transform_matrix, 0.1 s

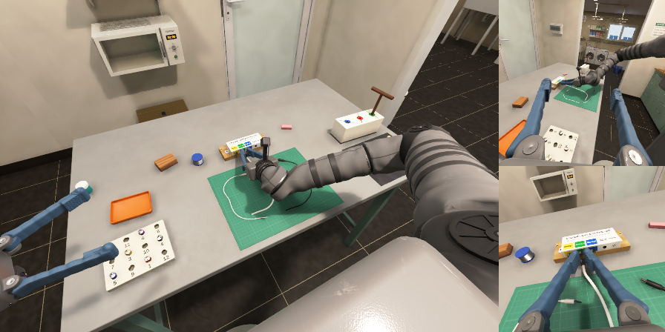R 621 -296 41, 93 -6 -37, -7 -100 0, 8. L 381 115 273, 26 -96 -7, -97 -26 -3, 124. Camera 90 -36 623, 60 -31 -74, -46 -89 0
right matrix: 0.371 -0.067 0.926 0.621 -0.026 -0.998 -0.062 -0.296 0.928 -0.002 -0.371 0.041; gripper: 0.008
left matrix: -0.014 -0.966 0.258 0.381 -0.076 -0.256 -0.964 0.115 0.997 -0.033 -0.070 0.273; gripper: 0.124

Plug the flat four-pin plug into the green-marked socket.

right matrix: 0.369 -0.067 0.927 0.622 -0.030 -0.998 -0.060 -0.296 0.929 -0.006 -0.370 0.042; gripper: 0.005
